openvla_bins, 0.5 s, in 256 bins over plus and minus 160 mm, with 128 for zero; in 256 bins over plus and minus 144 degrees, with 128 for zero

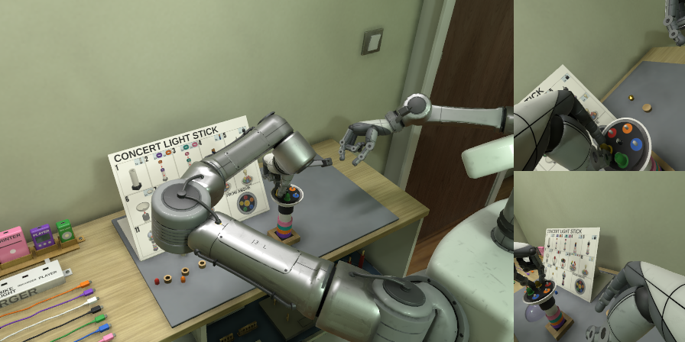R 265 -36 1367, -44 90 -4, -80 -37 48, 11, tips 15 31 134, 16 71 135, 7 47 80, -11 43 71. L 58 48 1274, -5 76 64, 29 63 -72, 3, tips 16 -37 134, 17 -64 136, 7 -48 67, -11 -46 61. Base. Camera 986, 3 -81 -59

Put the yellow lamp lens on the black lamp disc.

128 128 128 128 128 128 27 128 128 128 128 128 128 128 128 128 128 128 128 119 120 121 128 129 129 29 127 134 128 127 123 128 128 129 132 128 130 132 128 128 128
